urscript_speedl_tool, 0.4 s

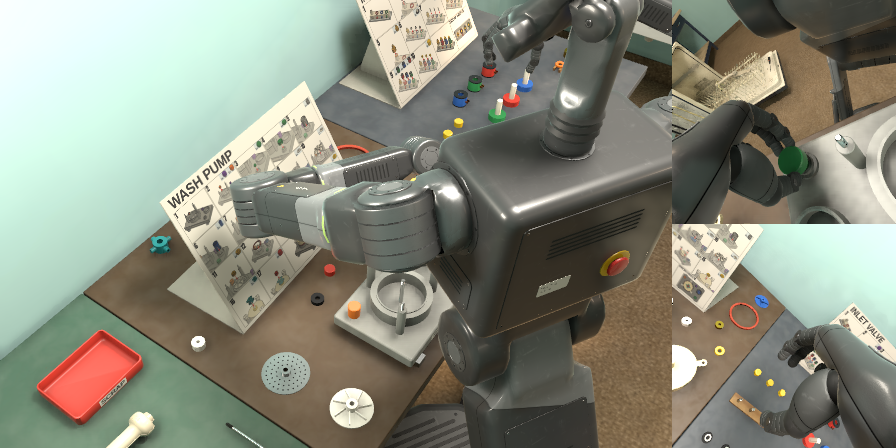R 346 787 1190, 0 100 -1, -90 0 44, 62, tips 15 8 124, 24 85 125, 6 85 125, -9 40 66, -21 39 59. L 246 1024 893, 1 100 -4, -89 3 46, 25, tips 15 -25 124, 24 -66 126, 6 -64 125, -10 -42 56, -22 -42 51. Base. Camera 1927, 0 72 69, 100 -1 0

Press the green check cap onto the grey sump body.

speedl(in_tool([-0.001, -0.001, 0.000, 0.00, 0.00, 0.00]), a=5) # right
rq_move(90) # right
set_thumb([0.000, 0.000, 0.000]) # right
set_index([0.000, 0.000, 0.000]) # right
set_middle([0.000, 0.000, 0.000]) # right
set_ring([0.000, 0.000, 0.000]) # right
set_little([0.000, 0.000, 0.000]) # right
speedl(in_tool([-0.001, 0.000, 0.007, 0.00, 0.00, 0.00]), a=5) # left
rq_move(227) # left
set_thumb([0.000, 0.000, 0.000]) # left
set_index([0.000, 0.000, 0.000]) # left
set_middle([0.000, 0.000, 0.000]) # left
set_ring([0.000, 0.000, 0.000]) # left
set_little([0.000, 0.000, 0.000]) # left
set_base([0.000, 0.000, 0.000])
